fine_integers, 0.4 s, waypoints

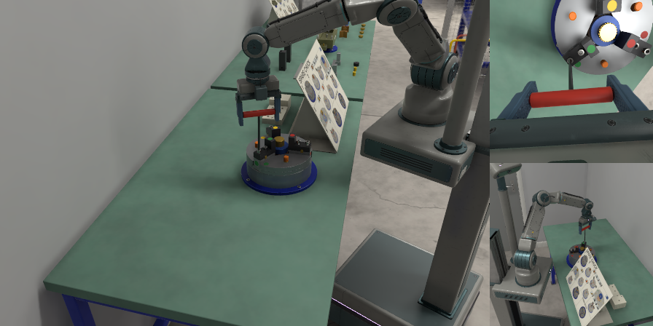R 371 478 1077, -2 1 -100, -62 -78 0, 95. Base. Camera -357 1366 1679, 56 -62 -55, -76 -65 -4
37093,47789,107709,-29669,10305,260,9512,0,0,0

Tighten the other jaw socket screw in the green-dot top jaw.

37213,48080,107730,-22836,21400,150,8524,4,11,4
